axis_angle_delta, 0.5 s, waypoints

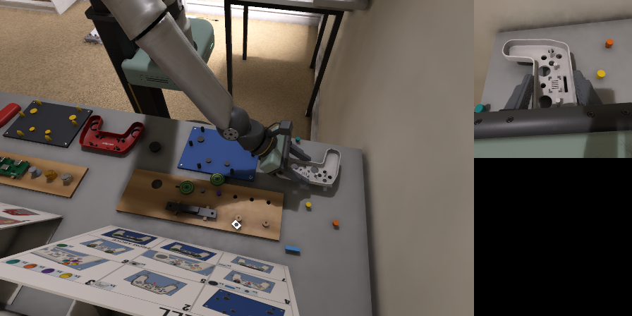R 510 -370 44, 82 -2 -58, -2 -100 0, 57. Base. Camera 416 -742 615, -11 54 -83, 98 20 0

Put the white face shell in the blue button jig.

position: -5.4 0.2 4.7; rotation: -0.30 -0.41 -0.86 0.4; gripper: 5.1
